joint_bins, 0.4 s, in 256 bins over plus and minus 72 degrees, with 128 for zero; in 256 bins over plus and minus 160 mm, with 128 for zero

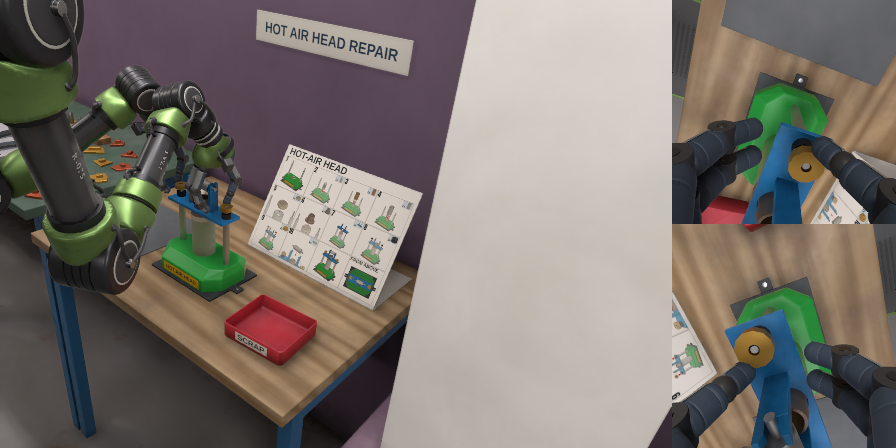R joints -28 10 115 -25 -93 -147, 509 -47 212, 0 0 -100, -97 24 0, 37, tips 0 -30 146, 12 23 147, -12 24 147. L joints -23 6 120 -23 -92 -150, 499 97 213, 0 0 -100, 96 26 0, 36, tips 0 29 147, 12 -24 146, -12 -24 147. Torso joints 671. Base. Camera -155 -822 706, 73 50 -46, 60 -79 10

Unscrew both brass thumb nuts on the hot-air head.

133 122 134 131 129 124 59 128 130 128 128 128 128 128 128 128 121 133 122 124 127 134 62 128 125 127 128 128 128 128 128 128 128 127 129 128
